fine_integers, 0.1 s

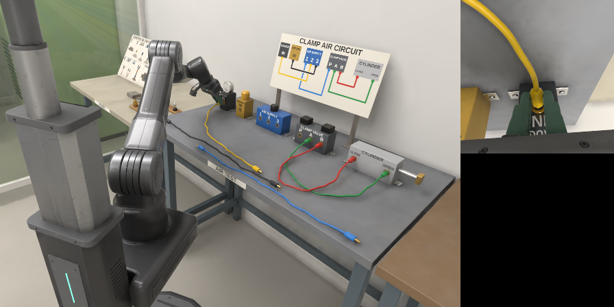R 872 89 50, 50 -27 -83, 46 89 -1, 14. Base. Camera -554 -466 603, 83 28 -48, 34 -94 4
87238,8860,4954,6059,24802,-1946,1411,0,0,0

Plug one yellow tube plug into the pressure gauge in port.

88142,8448,4987,6035,24713,-1940,9,-11,3,2
